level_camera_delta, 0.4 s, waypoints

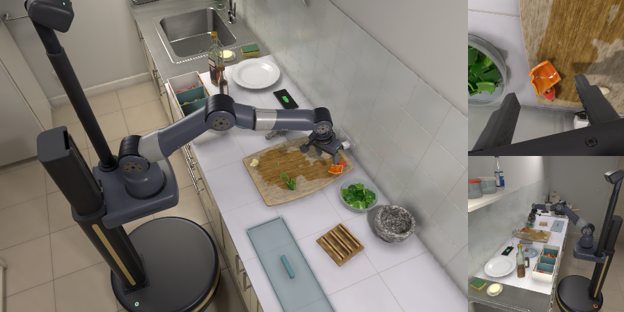R 316 1090 888, 26 96 7, -69 14 71, 62. Base. Camera 1226, -3 77 64, 100 4 0

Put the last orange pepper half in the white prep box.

R507512510505542496500
